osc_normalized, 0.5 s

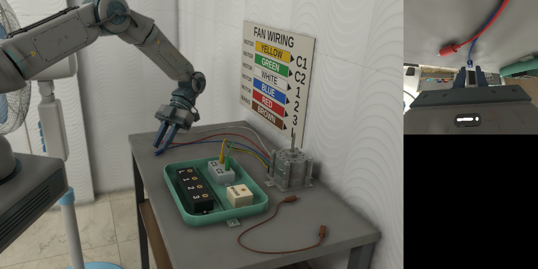R 466 -248 29, -66 27 -70, -38 -93 0, 23. Base. Camera -452 -598 491, 89 22 -40, 24 -97 0

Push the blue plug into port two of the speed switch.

[-0.001, 0.002, -0.079, 0.000, 0.000, 0.000, 0.59, 0.000, 0.000, 0.000]
